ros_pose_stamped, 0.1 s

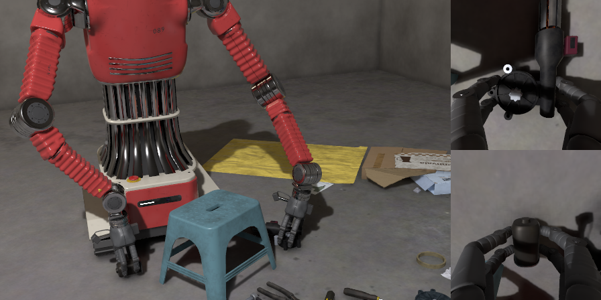R 394 -135 29, -1 7 -100, -99 -10 0, 38, tips 18 -26 146, 18 27 146, -18 27 146, -18 -26 146. L 391 411 26, -12 -22 -97, -78 63 -4, 87, tips 19 54 147, 18 -49 147, -18 -50 146, -18 49 147. Camera 1903 -240 899, -91 26 -32, 29 96 -4
right_pose: {position: {x: 0.3943, y: -0.1348, z: 0.0293}, orientation: {x: -0.742, y: 0.669, z: 0.027, w: 0.025}}
right_gripper: {position: 0.0377}
right_thumb: {thumb_x: 0.0184, thumb_y: -0.0264, thumb_z: 0.1458}
right_index: {index_x: 0.0184, index_y: 0.0273, index_z: 0.1459}
right_middle: {middle_x: -0.0184, middle_y: 0.0273, middle_z: 0.1460}
right_ring: {ring_x: -0.0184, ring_y: -0.0264, ring_z: 0.1458}
left_pose: {position: {x: 0.3908, y: 0.4106, z: 0.0262}, orientation: {x: 0.427, y: -0.896, z: 0.072, w: 0.103}}
left_gripper: {position: 0.0874}
left_thumb: {thumb_x: 0.0187, thumb_y: 0.0540, thumb_z: 0.1466}
left_index: {index_x: 0.0184, index_y: -0.0494, index_z: 0.1471}
left_middle: {middle_x: -0.0184, middle_y: -0.0503, middle_z: 0.1461}
left_ring: {ring_x: -0.0184, ring_y: 0.0494, ring_z: 0.1465}

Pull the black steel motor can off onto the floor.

right_pose: {position: {x: 0.3948, y: -0.1345, z: 0.0283}, orientation: {x: -0.742, y: 0.669, z: 0.027, w: 0.026}}
right_gripper: {position: 0.0244}
right_thumb: {thumb_x: 0.0184, thumb_y: -0.0234, thumb_z: 0.1448}
right_index: {index_x: 0.0184, index_y: 0.0218, index_z: 0.1449}
right_middle: {middle_x: -0.0184, middle_y: 0.0219, middle_z: 0.1450}
right_ring: {ring_x: -0.0184, ring_y: -0.0209, ring_z: 0.1448}
left_pose: {position: {x: 0.3909, y: 0.4107, z: 0.0244}, orientation: {x: 0.427, y: -0.896, z: 0.072, w: 0.103}}
left_gripper: {position: 0.0743}
left_thumb: {thumb_x: 0.0186, thumb_y: 0.0501, thumb_z: 0.1471}
left_index: {index_x: 0.0184, index_y: -0.0439, index_z: 0.1471}
left_middle: {middle_x: -0.0184, middle_y: -0.0438, middle_z: 0.1471}
left_ring: {ring_x: -0.0184, ring_y: 0.0440, ring_z: 0.1475}
